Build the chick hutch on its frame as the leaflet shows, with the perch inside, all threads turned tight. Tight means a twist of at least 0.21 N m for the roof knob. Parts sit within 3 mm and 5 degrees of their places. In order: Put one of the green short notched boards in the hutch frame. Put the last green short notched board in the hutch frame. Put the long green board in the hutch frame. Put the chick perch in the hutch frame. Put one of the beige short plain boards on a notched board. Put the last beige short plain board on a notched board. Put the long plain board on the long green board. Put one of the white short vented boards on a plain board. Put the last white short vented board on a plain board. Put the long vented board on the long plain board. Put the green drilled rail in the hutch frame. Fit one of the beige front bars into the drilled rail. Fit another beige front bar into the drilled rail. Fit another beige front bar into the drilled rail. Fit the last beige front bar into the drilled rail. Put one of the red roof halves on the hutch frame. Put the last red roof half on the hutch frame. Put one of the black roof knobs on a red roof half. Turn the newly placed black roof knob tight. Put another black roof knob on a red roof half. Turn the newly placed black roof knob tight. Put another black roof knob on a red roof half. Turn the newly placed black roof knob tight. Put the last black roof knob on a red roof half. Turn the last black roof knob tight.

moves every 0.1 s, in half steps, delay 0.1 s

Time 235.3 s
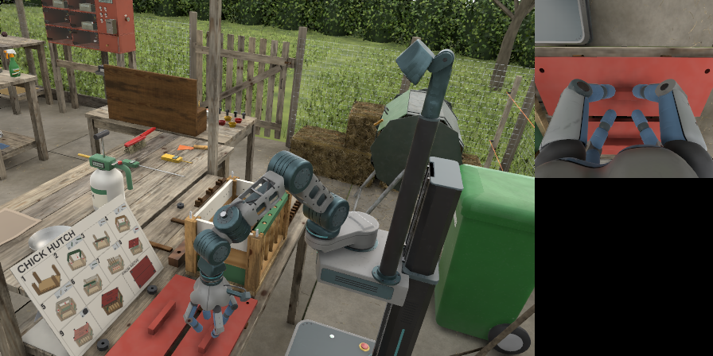C527 R479722450500600500410500457047t500467657i533500657m500533658r467500658e525621492

R501534502
R501516502
R500504500
hold
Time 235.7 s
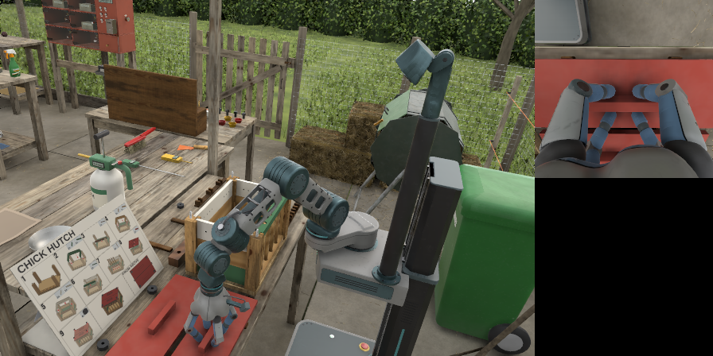C527 R479730450500600500410500457047t500467657i533500657m500533658r467500658e523624490

R500500500500502500500
hold
hold
Rt500505500i494500500m500494500r507500500
Rt500511500i488500500m500488500r513500500
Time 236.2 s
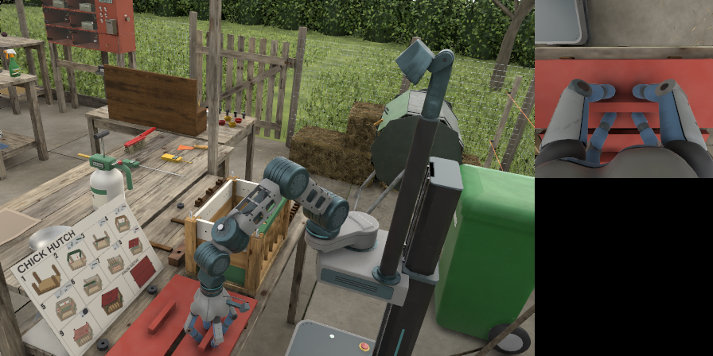C527 R479730450500600500410500457047t500467657i533500657m500533658r467500658e523624490

Rt500511500i488500500m500487500
Rt500502500i500500499m500494500r506500500
Rt500505498i492500497m500493497r509500496
Rt500515492i477500488m500478488r524500487
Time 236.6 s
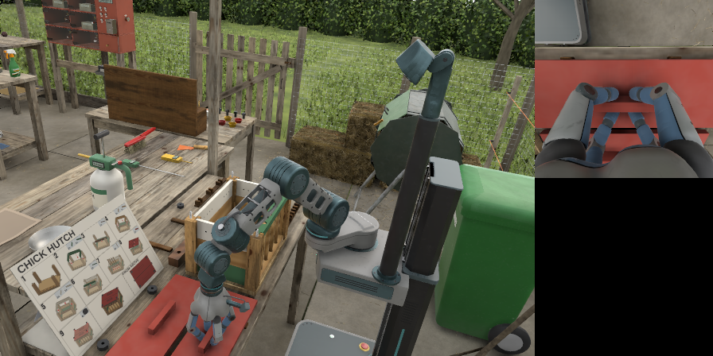C527 R479729450500600500410500457031t500474658i526500658m500525659r475500659e523624490

Rt500524487i463500478m500466478r535500477
Rt500526485i461500475m500463475r538500474
R500494500
R500472500500506500500
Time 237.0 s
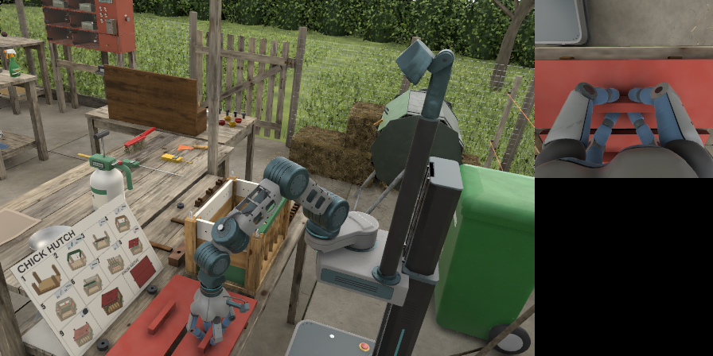C527 R479730450500600500410500457026t500476656i524500657m500522657r478500657e523624490

R500442500500516500500
R500410500500534500500
R500384500500554500500
R500372500500564500500
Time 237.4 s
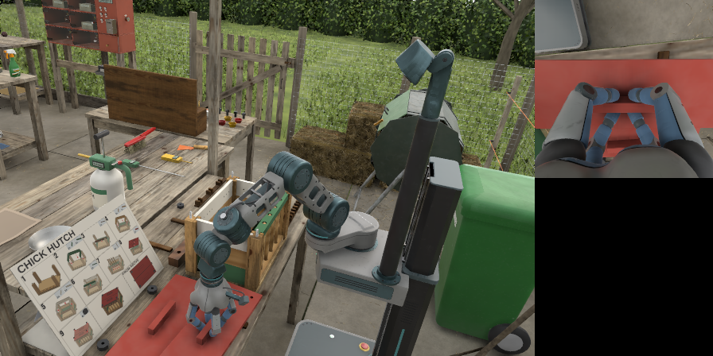C527 R479719450500600500405500470026t500477656i524500657m500522657r478500657e526620493

R501372502500566500500
R500372500498566501500
R501374502497566503500
R501380508494566505500
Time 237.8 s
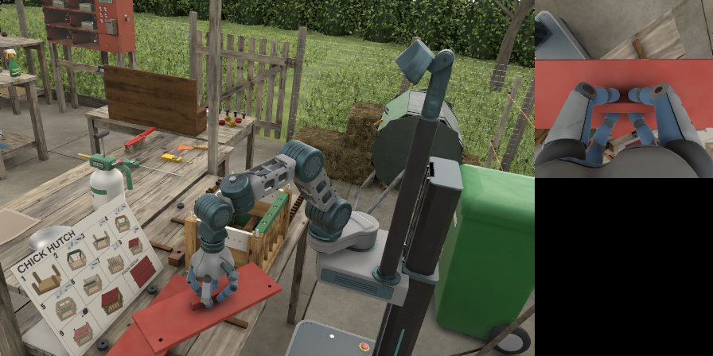C527 R479691450500600499402500518026t500477656i524500657m500522657r478500657e533613497

R501390517490566507500
R500410539492566506500
R499432562493566503500
R497458587496566500500
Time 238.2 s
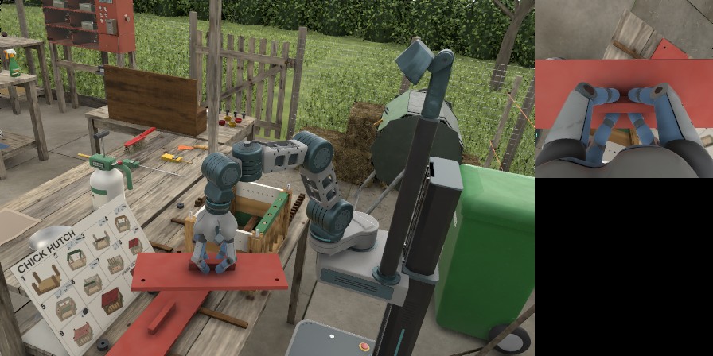C527 R479668454494600495423498563026t500477656i524500657m500522657r478500657e540608502

R498478608498566496500
R498490619499566494500
R498496623499564494500
R497500626501564493500
